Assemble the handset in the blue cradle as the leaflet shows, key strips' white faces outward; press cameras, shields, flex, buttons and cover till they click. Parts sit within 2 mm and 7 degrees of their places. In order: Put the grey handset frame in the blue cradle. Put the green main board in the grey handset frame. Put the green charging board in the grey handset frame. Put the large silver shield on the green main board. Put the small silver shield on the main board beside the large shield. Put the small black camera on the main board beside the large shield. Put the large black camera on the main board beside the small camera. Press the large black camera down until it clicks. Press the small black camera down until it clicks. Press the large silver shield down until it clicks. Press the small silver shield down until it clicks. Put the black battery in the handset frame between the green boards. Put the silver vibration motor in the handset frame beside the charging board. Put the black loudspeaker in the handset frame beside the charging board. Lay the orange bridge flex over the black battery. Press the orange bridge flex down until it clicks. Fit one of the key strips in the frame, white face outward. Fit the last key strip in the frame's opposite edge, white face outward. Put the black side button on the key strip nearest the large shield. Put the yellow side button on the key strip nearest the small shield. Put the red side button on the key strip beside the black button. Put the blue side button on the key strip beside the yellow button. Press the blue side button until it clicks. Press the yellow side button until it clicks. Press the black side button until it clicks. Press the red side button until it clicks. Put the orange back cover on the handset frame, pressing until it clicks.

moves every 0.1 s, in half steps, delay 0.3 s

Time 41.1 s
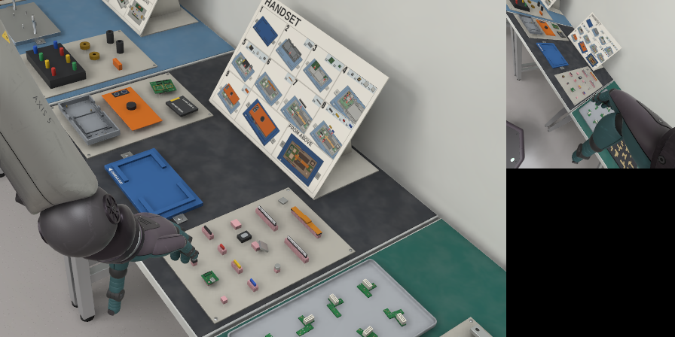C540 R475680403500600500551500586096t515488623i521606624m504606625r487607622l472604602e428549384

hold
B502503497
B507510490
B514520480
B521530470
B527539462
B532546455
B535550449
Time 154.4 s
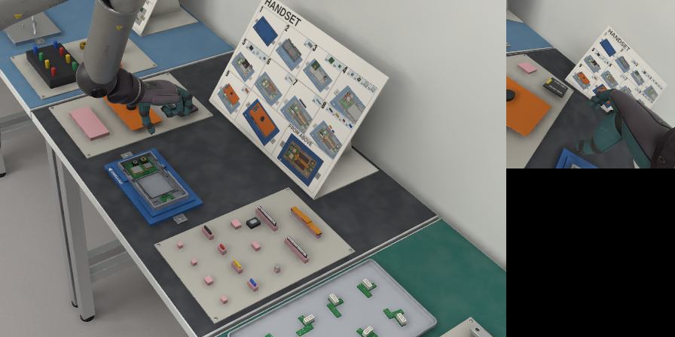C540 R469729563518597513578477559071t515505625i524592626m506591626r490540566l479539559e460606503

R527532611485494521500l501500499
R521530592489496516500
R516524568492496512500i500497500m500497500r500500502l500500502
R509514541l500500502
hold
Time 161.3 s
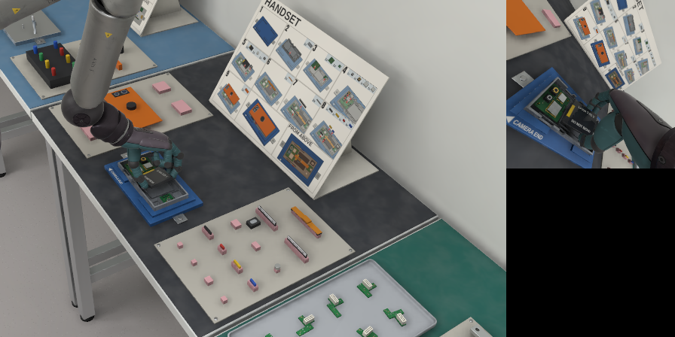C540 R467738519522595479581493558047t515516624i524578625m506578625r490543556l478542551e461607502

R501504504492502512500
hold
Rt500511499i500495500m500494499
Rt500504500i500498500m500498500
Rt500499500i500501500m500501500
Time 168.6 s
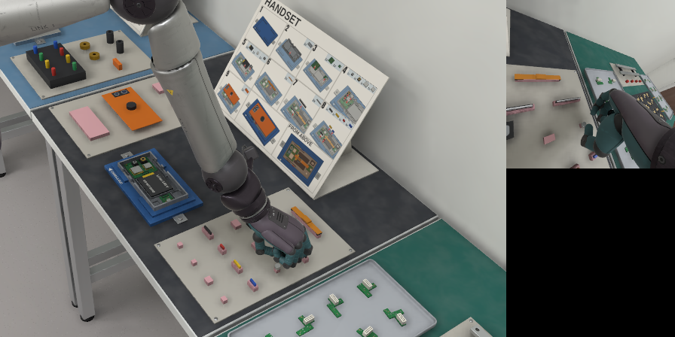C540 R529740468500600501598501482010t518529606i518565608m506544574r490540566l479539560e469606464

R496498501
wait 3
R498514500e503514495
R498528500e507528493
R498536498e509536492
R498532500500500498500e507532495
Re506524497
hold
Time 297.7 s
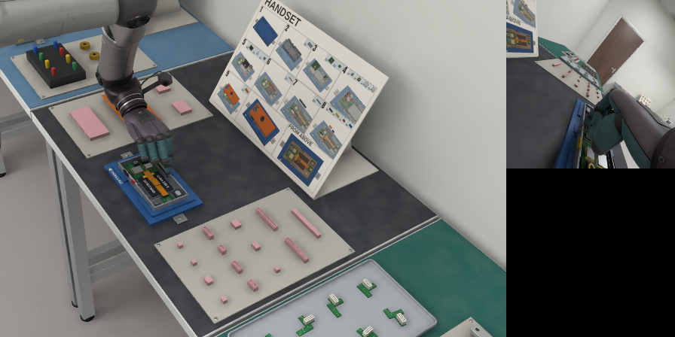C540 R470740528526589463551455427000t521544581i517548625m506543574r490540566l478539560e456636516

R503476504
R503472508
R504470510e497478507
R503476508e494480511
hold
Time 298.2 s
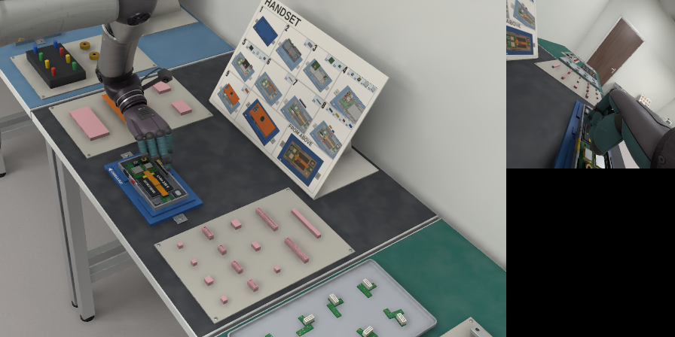C540 R470737529526589463551455427000t521544581i517548625m506543574r490540566l478539560e456634516

R500492500
hold
hold
hold
R500512502
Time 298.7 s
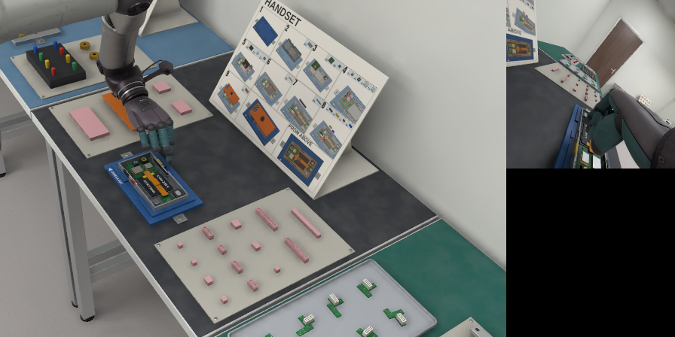C540 R471734531526589463551455427000t521544581i517548625m506543574r490540566l478539560e456631517

R501524506
R501532508
R501532508
R501530506
R500528502
R502524500
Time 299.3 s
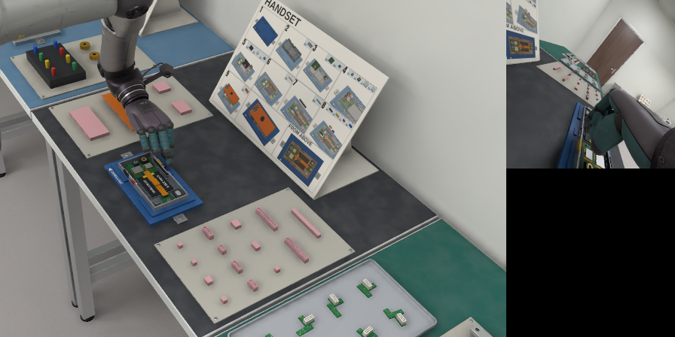C540 R471737531526589463551455427000t521544581i517548625m506543574r490540566l478539560e455634518

R500522498
hold
R500506498
R502502500i500499500
R504500501i500498499
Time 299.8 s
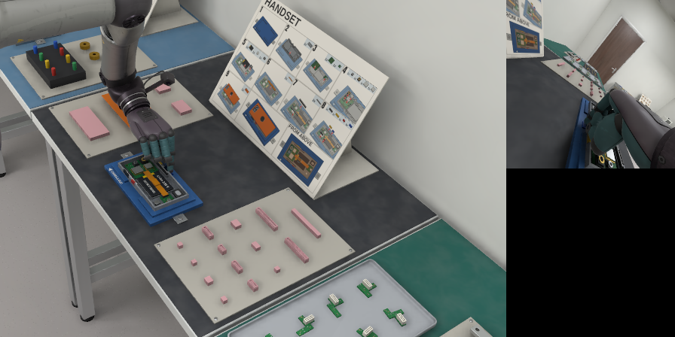C540 R471743532526589463551455427000t521544581i517548625m506543574r490540566l478539560e453639520

R507500503i500499500
R509500503
R509500505
R509500503
R506500501
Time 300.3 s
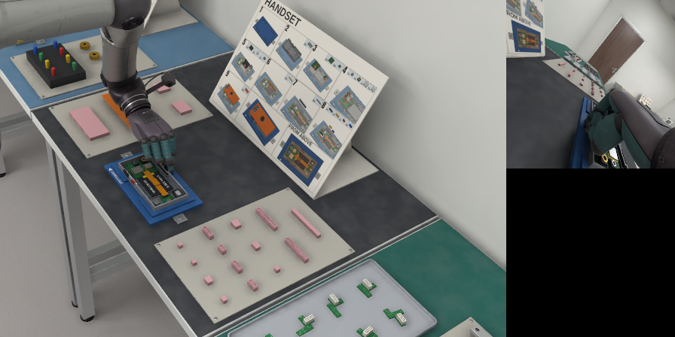C540 R472743533526589463551455427000t521544581i517546624m506543574r490540566l478539560e453640520

hold
R502492498i500501500
R500482498i500502501
R499466494
R496454488i499502501
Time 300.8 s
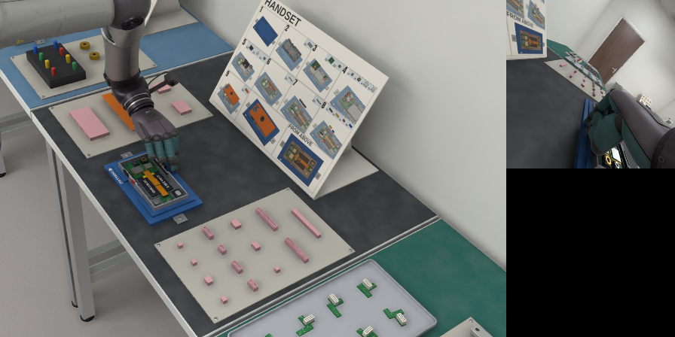C540 R473743534526589463551455427000t521544581i517547624m506543574r490540566l478539560e453640520

R495446485
R495450483
R498464488
R499480492
hold
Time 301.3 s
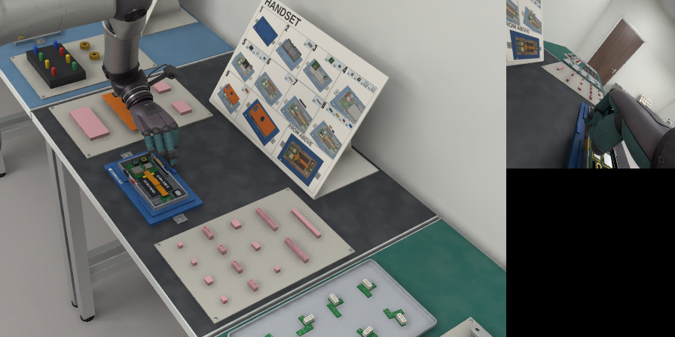C540 R473737533526589463551455427000t521544581i517548625m506543574r490540566l478539560e454634519

hold
hold
R500488498504500501500
R499480496509500505500
R501478494518500513500
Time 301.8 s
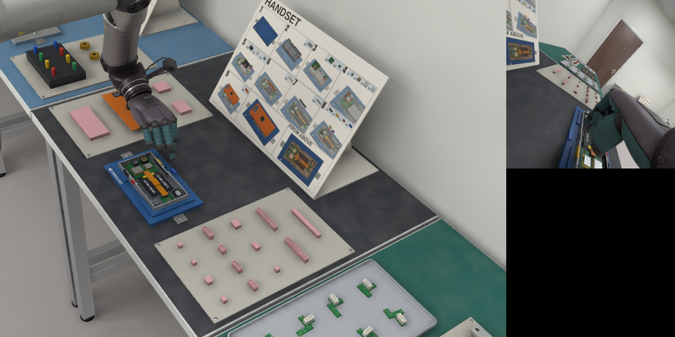C540 R472733532526589463551455427000t521544581i517548625m506543574r490540566l478539560e455630517

R503484491528500520500
R505488493535500525500
R505492491537500526500
R503492493537500524500
R503492493534500523500
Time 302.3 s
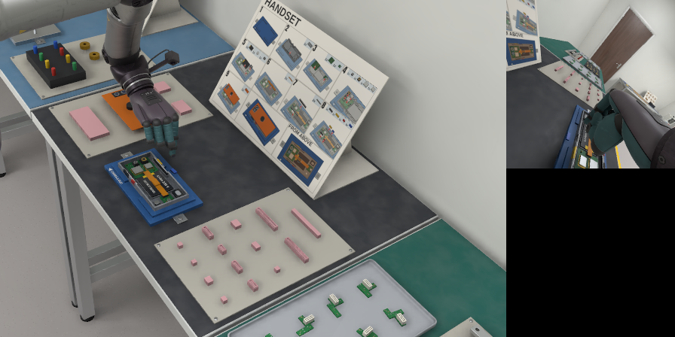C540 R472730531518595475554469422000t521544581i517548625m506543574r490540566l478539560e460623510

R501494494530500519500
R501496494523500516500
hold
R500498498507500505500
hold
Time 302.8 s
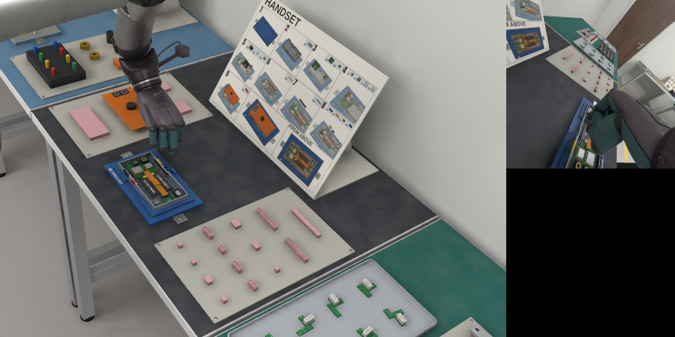C540 R473729531503600497557496418000t521544581i517548625m506543574r490540566l478539560e466615495

hold
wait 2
Rt499501507i499508502
Rt498492529i498527504
Rt495468542i498545502l501500500
Rt495449533i499546497
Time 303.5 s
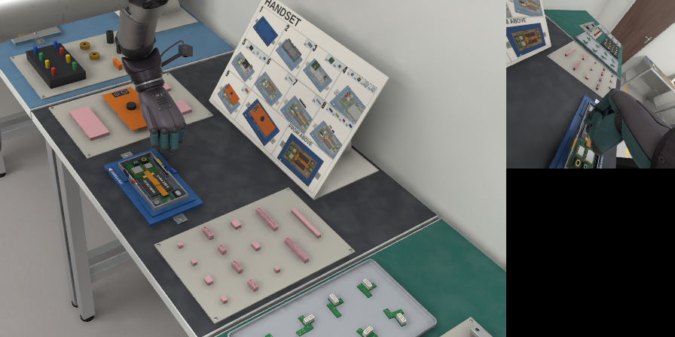C540 R473729531500600500557499418000t521544581i517549625m506543574r490540566l478539560e467615493

Rt496456514i500530495
Rt498473499
hold
hold
hold
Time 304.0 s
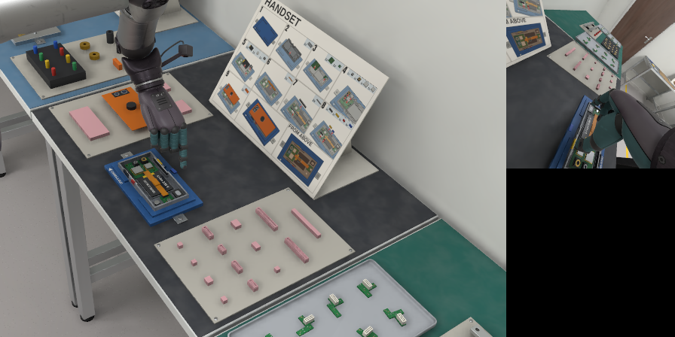C540 R473729531500600500557499418059t516498626i515602625m506543574r490540566l478539560e467615493

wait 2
R500500498502492500500t500515501i500488501
R500500498502482500500t500516500
R500502498502470498500t500514497i500488497e503492491
R498502498502462498500t500509492i500490489
R498502500504456497500t501511484i501488482
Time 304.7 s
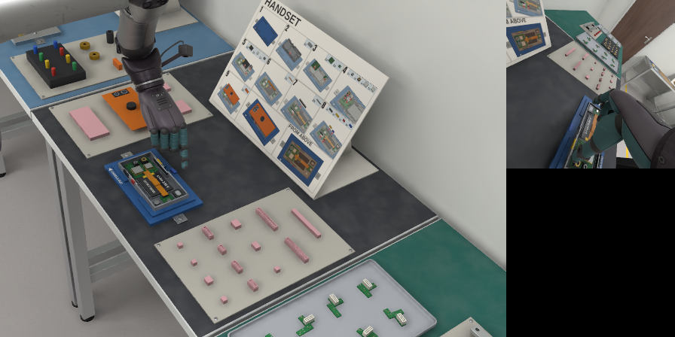C540 R473729531501600500559500419058t515497624i515596626m506543574r490540566l478539560e467614493

R498502500504452497500t501510486i501490486
R500502500504450497500t501511491i501490493
R500502500504450497500t501510497i501490499
R500504498504450497500t501508499i501495500
R500502498504450497500t500502499i500496500
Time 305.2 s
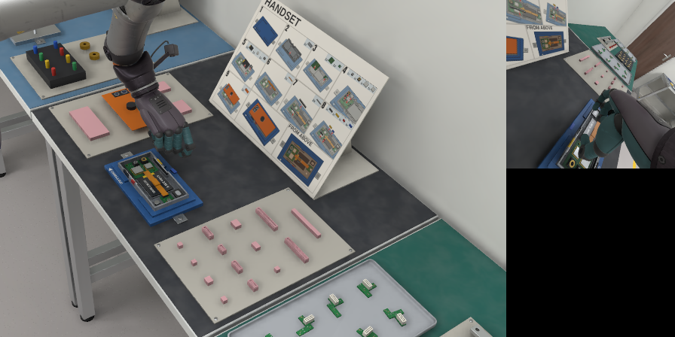C540 R473730532502600502579500438029t516516608i516576608m506543574r490540566l478539560e467611491

R500502498504452499500i500498500
R498502500504452499500t500499500e503488479
R500502500504452499500t500503500
R500502500506450499500t501500500i500499500
R500502500506450499500t500499500m500500499r500500499l501501499
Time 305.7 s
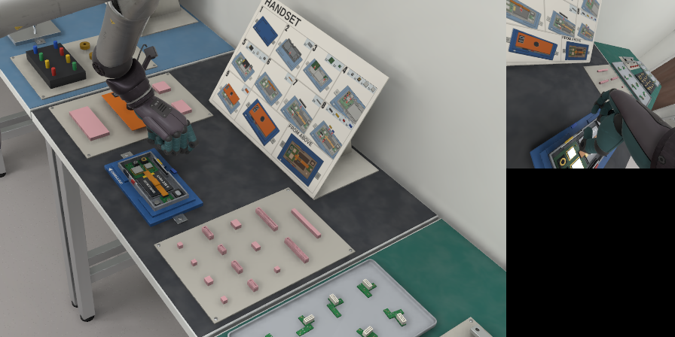C540 R473731532502600505595500469017t517523606i517568608m506543574r490540566l478539560e466608489

R498504498506450499500t500501500r500501500
R500504498504450499500t500501500r500500499
R500504500504452501500m500500499r500500499l500500499e506494463
R502502500506452501500t500502500m500500501r500500501l500499501
R500502500507452503500r500500501
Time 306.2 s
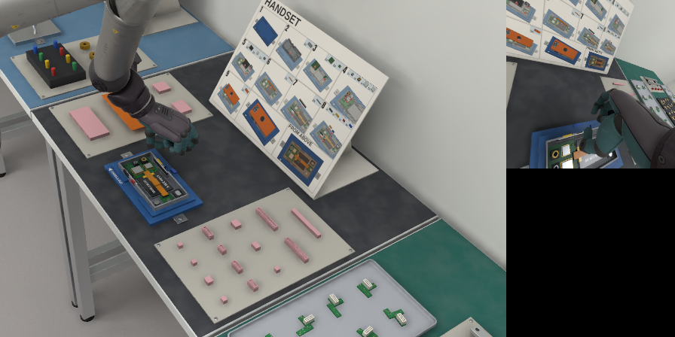C540 R473731533500600508600500503015t517525606i517567608m506543574r490540566l479540559e467605483

R500502498507450503500l500500501
R500502498507450503500
R500504498509450503500
R500504500509452505500
R500504498509452505500
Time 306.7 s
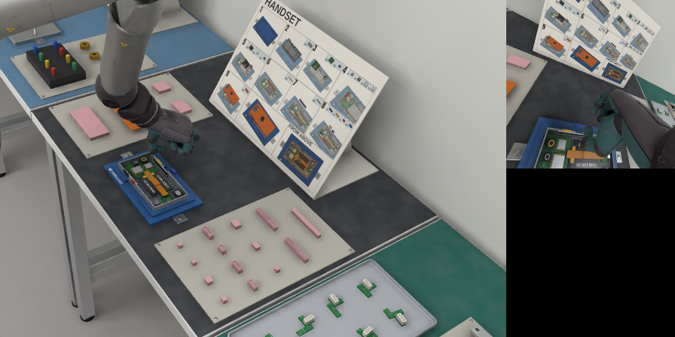C540 R473732533495599511593500537013t517527606i517567608m506543574r490540566l479539560e468604474

R502502500507452505500
R500504498507452507500
R502504500508452509500
R500504498508452509500
R502502498508452511500
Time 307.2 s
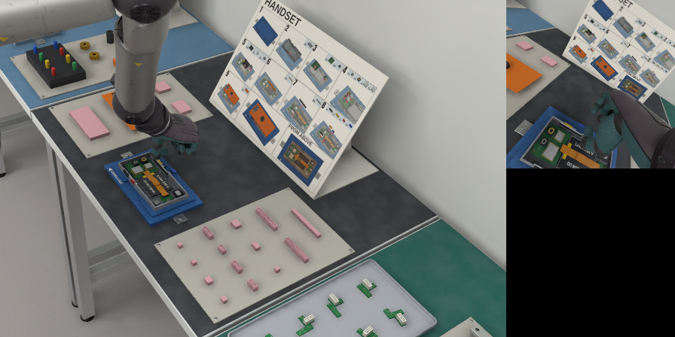C540 R473733533488598513575500566013t517527606i517567608m506543574r490540566l479539560e470607462

R502504498508452511500
R502504500508454511500
R502504500508454513500
R502504500506454513500
R502504500505452515500
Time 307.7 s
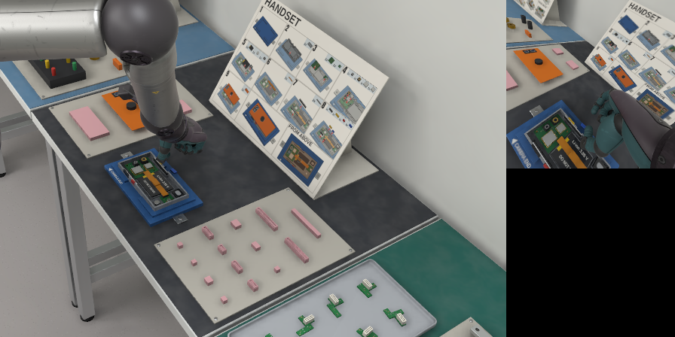C540 R473734533477597512549501587013t517527606i517567608m506543574r490540566l479539560e469617446

R502504502505452515500
R500504502503452516500
R500504502503454516500
R498504502501454516500
R498504502501454516500
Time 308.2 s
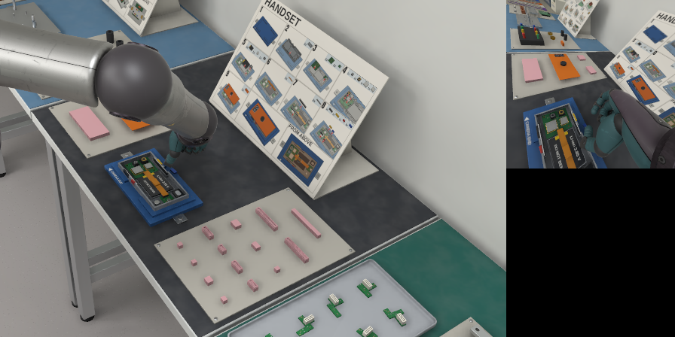C540 R473735533465593506517500598013t517527606i517567608m506543574r490540566l479539560e469632440

R498504502498454514500
R499504504498452514500
R497504505496452515500
R497504505494452515500
R497504505494454515500
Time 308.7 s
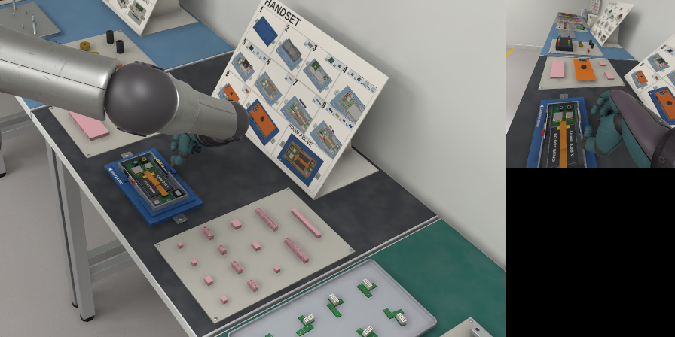C540 R473736533455589493485500599013t517527606i517567608m506543574r490540566l479539560e470640449

R497504505494454513500
R497504505492454513500
R497506505492456512500
R498514502493464509500
R498522502495476507500
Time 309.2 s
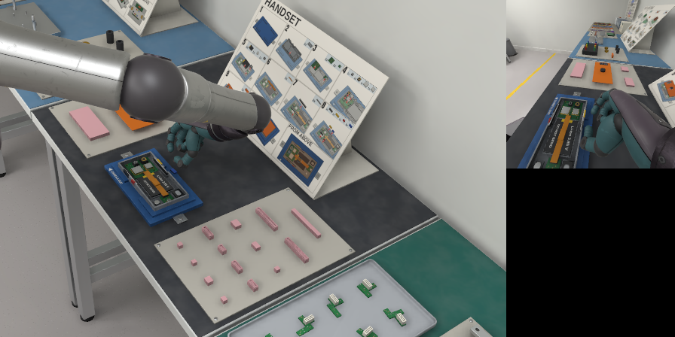C540 R473737534452584475454500589013t517527606i517567608m506543574r490540566l479539560e471646467

R498518500496486503500
R498512498
hold
hold
hold
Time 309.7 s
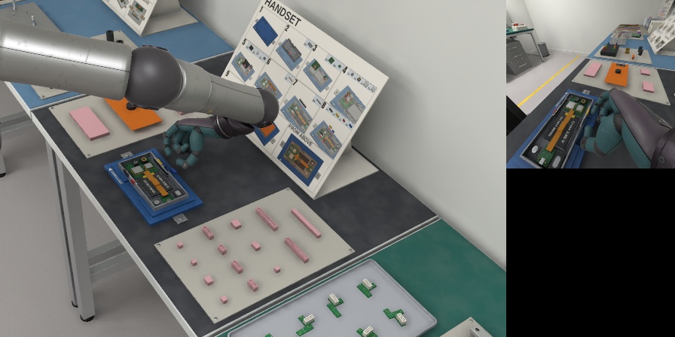C540 R473740534454580462437500577013t517527606i517567608m506543574r490540566l479539560e469652479

hold
hold
R496498501
hold
hold
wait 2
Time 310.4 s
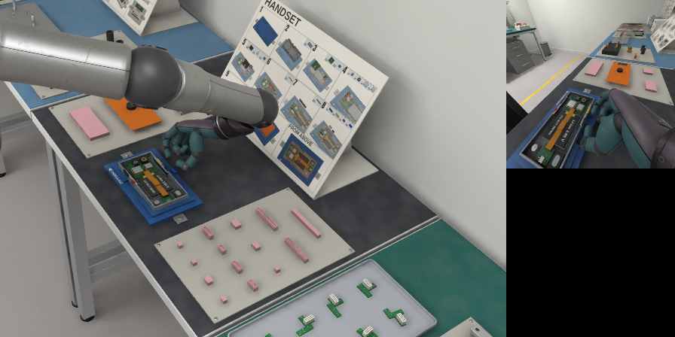C540 R473741534454580461436501577013t517527606i517567608m506543574r490540566l479539560e468652480

R498514498
R498530500500500502500
R498538500
R498534500
R498520498
R498510498
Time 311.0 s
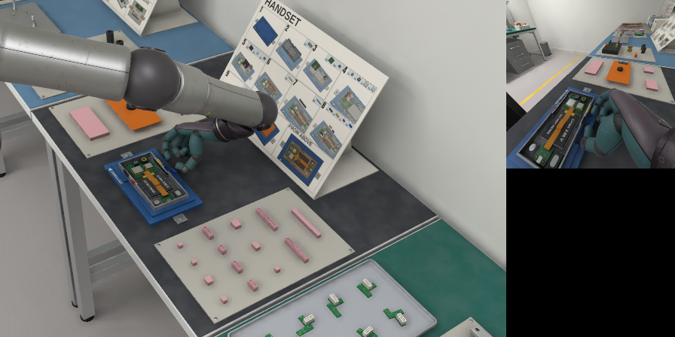C540 R472744534453580461436500577013t517527606i517567608m506543574r490540566l479539560e467655482

hold
hold
hold
Rt501504500i501495500
hold
Rt500504500i500495500
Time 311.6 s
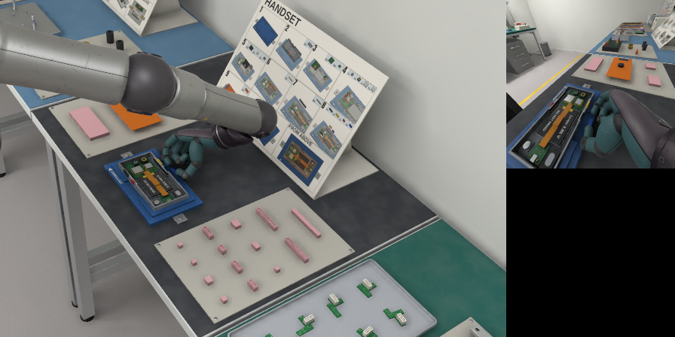C540 R472747534453579461436500577013t517527606i517567608m506543574r490540566l479539560e466657483

Ri500495500
Rt500502500i501495500
Rt500502500i501495500
Rt500499500i500499500
Ri500500499m500500499r500500499l500500499
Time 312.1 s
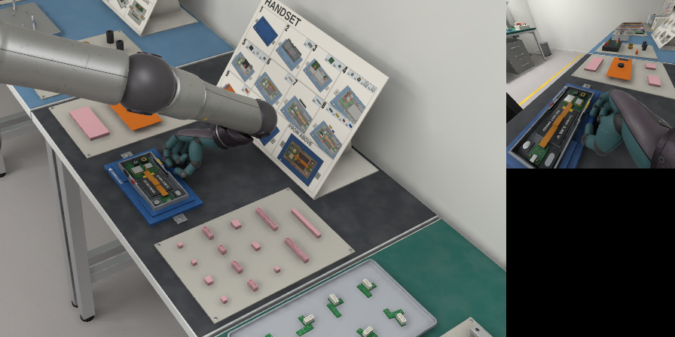C540 R472747534453580461436500577005t517532606i518560608m506543574r490540566l479539560e466657483

Rt500500499m500500498l500500498
Rt500502499i500498499r500500498
hold
R498490498m500500499
R498480498
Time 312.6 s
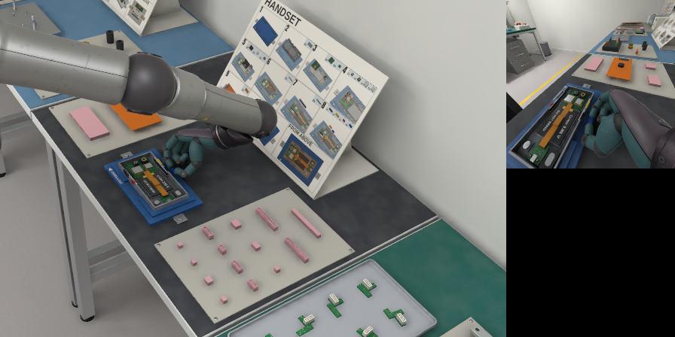C540 R472747534453580461436500577005t517531606i519558607m506543573r490540565l478539558e466657483

R500466498
R500460498
R500468498
R498480498
hold
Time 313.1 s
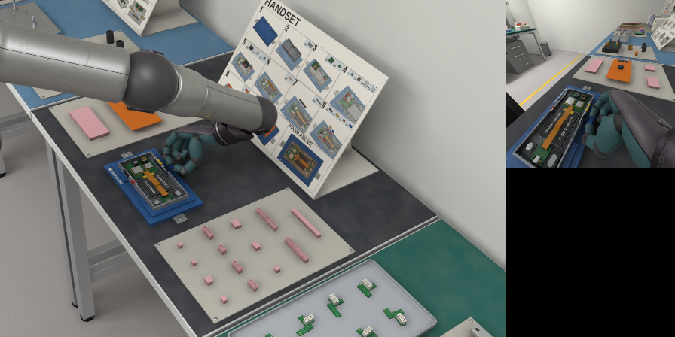C540 R472743534454580461436500577004t518532607i518559608m506543572r490540564l478539558e468654481

hold
hold
R505490495503504495500
R513482492507510493500
R526478484512518486500
R537480478515526479500
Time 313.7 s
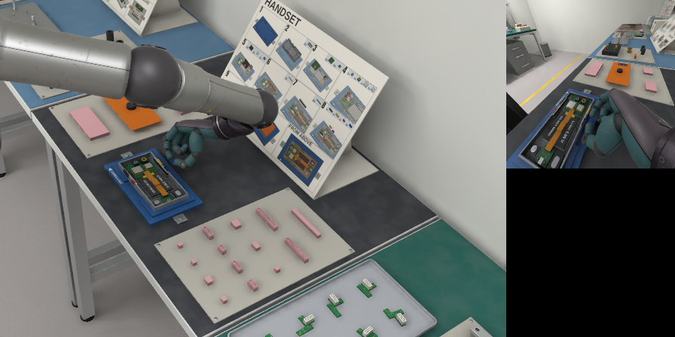C540 R472741534453580461436500577004t518532607i518559608m506543572r490540564l478539558e468652480

R542482473516532475500
R546484472517536471500e509462395
R546486472517536471500e501466394
R546488472515536469500e496470401
R546490472513536469500
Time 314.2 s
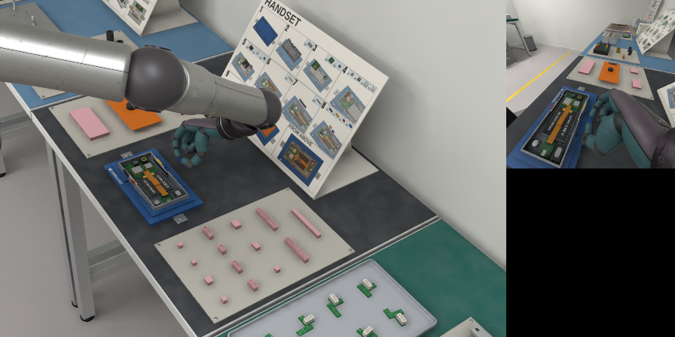C540 R479738531459588475448500586004t518532607i518559608m506543572r490540564l478539558e471643464

R544492472511534468500
R544494474511534468500
R544496474509534466500
R545496476507536466500
R545498476505536467500
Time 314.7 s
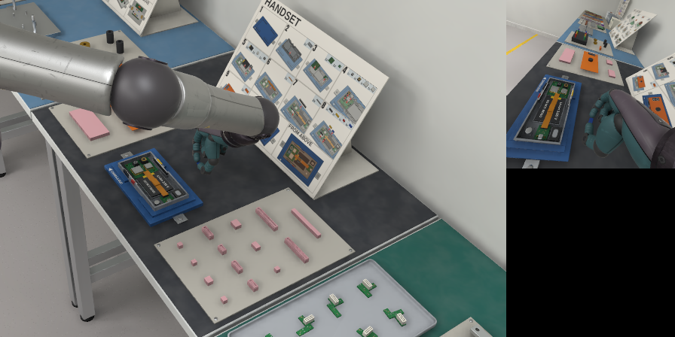C540 R489736527475596492471500596004t518532607i518559608m506543572r490540564l478539558e470637445

R543498477505536467500
R543500477503534467500
R543500477500534465500
R543500477498534466500
R543500479496536466500
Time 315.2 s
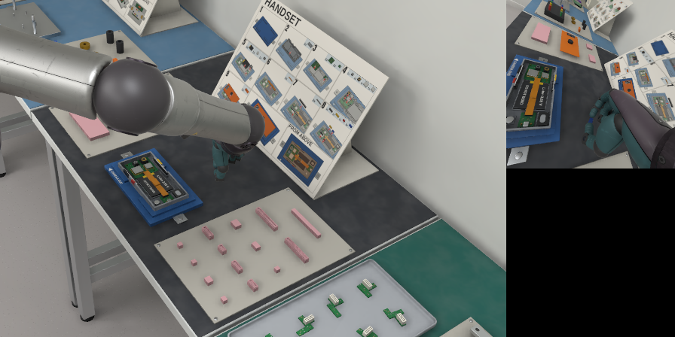C540 R499736522496600500496500600004t518532607i518559608m506543572r490540564l478539558e467630436

R543500481496536466500
R543502481494536466500
R543502481492534467500
R545502480488534467500
R547502480486534466500
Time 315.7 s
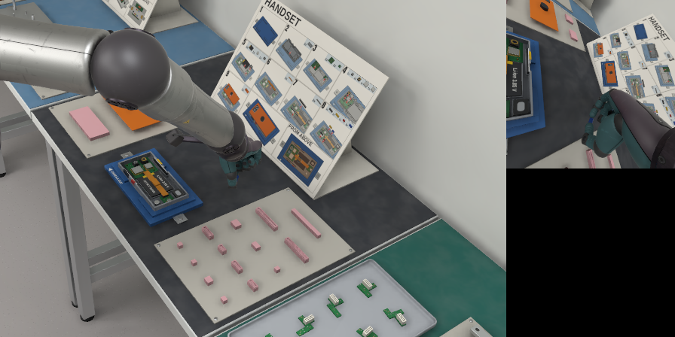C540 R509737518519598496520500598004t518532607i518559608m507543572r490540564l478539558e469618443

R550502482486536466500
R550504482485536468500
R550504482483536468500
R548506482481536469500
R548510482479536471500
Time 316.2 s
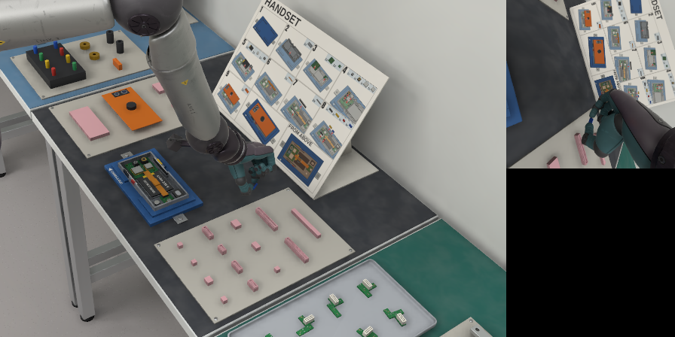C540 R520738513537591483543499590004t518532607i518559608m506543572r490540564l478539558e470608471

R548512482477536471500
R548514482475536474500
R548514484475534474500
R546516486476534476500
R542516487476532480500
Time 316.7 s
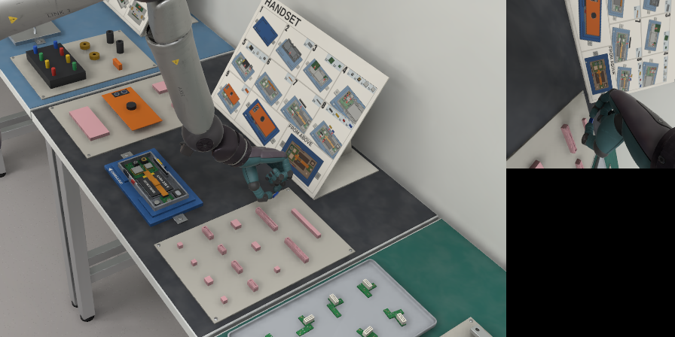C540 R530739509547579461564499576004t518532607i518559608m506543572r490540564l478539558e465613496

R535514490479528483500
R527512491484522489500
R513510496489514494500
R506506497
hold
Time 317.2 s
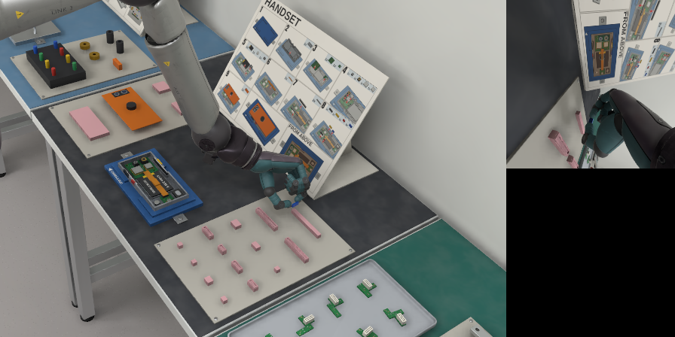C540 R540741505547564439580499560004t518532607i518559608m506543572r490540564l478539558e460626510

hold
hold
hold
hold
R500510498
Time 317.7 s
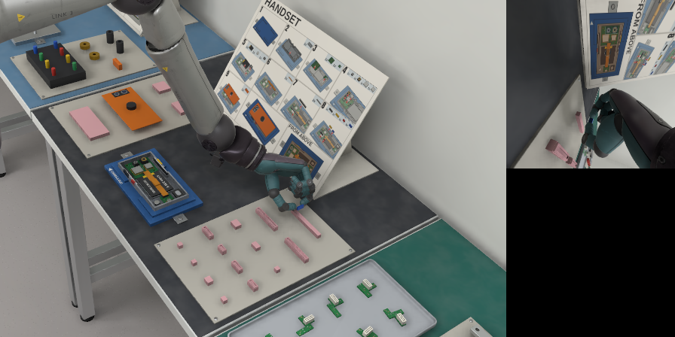C540 R541742504545560434582500557004t518532607i518559608m506543572r490540564l478539558e459628512

R499520496
R499524496
R500520498
hold
Rt500500499
Rt500501500i500499500
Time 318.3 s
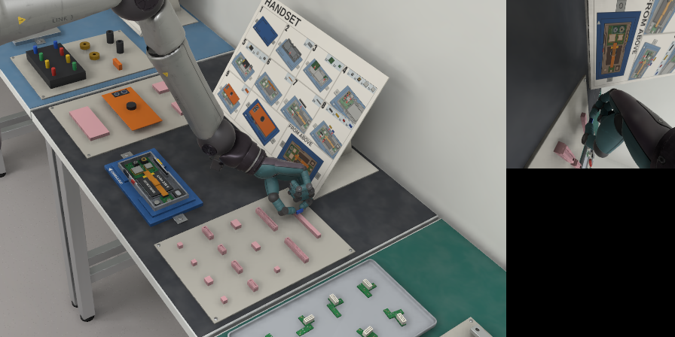C540 R541745504545560434582500557004t518532607i518559608m507543572r490540564l478539558e459631511

Rt500499500i500501500
Rt500497500i500504500
Rt500494500i499506500
Rt500496500i499507500m500500501r500500501l500500501
Rm500500502
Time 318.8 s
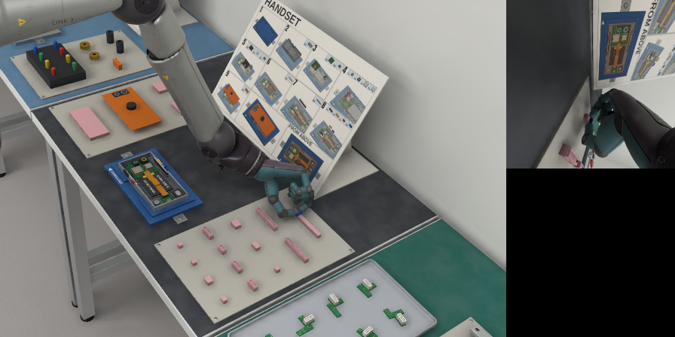C540 R541746504545560435582500557006t517531606i518560608m506543572r490540564l478539558e459632511

Rr500500502
R500496498l501500501
R500484498
R500472498502500502500
R500470498509500507500
R497476496518500513500
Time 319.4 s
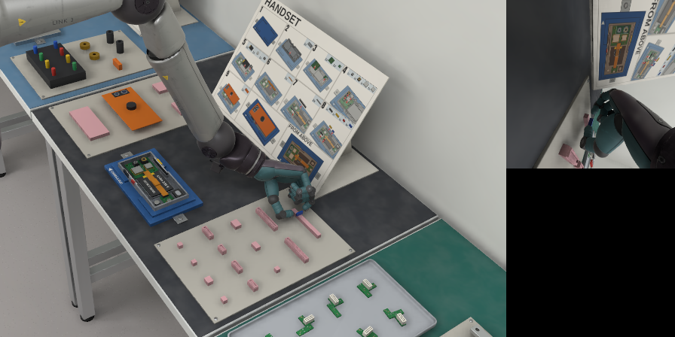C540 R541746504545560435582500557013t518527606i517567608m506543574r490540566l479539559e460632511

R499482496528500520500
R501488496534500523500
R501490496537500526500
R501490496539500526500
R501490494539500526500
